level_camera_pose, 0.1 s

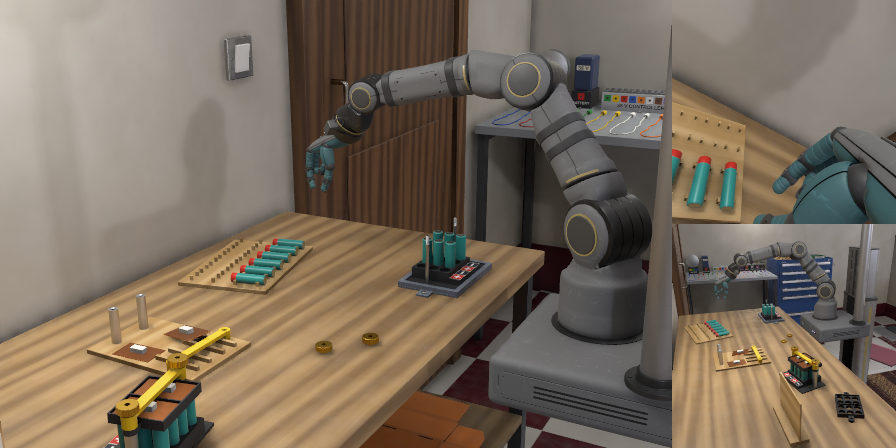R -45 425 1592, -12 99 -10, -64 0 77, 12, tips 12 22 105, 13 56 106, 5 37 62. Base. Camera 573, -1 30 95, 100 3 0
R489606648488599490436500577012t500500500i500500500m500500500 B500500500

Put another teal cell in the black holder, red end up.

R484611650482598493461499592012
